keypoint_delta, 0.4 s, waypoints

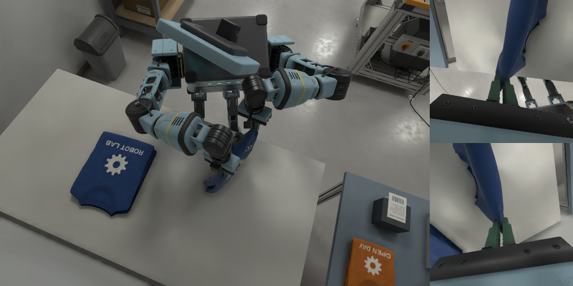R 67 850 283, 16 98 -13, 82 -21 -54, 7. L 186 850 466, 18 98 -11, -82 21 53, 7. Base. Camera 1159, 3 91 42, 100 -4 0

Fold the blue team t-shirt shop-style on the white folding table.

R486461502523495478511491480 L506461486524494478512491479
